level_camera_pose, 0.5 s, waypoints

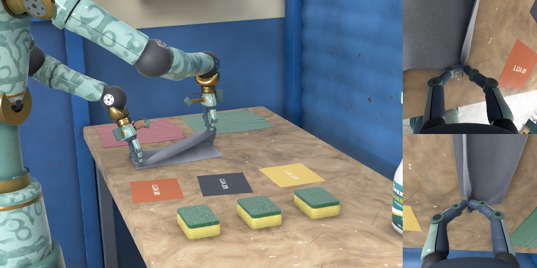R 3 480 1717, 1 100 0, -44 0 90, 0, tips 0 -8 95, 0 3 94. L -177 535 1629, 37 89 -27, 40 -41 -82, 0, tips 0 -3 95, 0 -14 96. Camera 1417, -1 28 96, 100 4 0
R501620679501600500456500590000t500500500i500500500 L456634657537589473540459418000t500500500i500500500

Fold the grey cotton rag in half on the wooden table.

R503629678t500506497i500493496 L456634657536590474541460418001t500497498i500506498
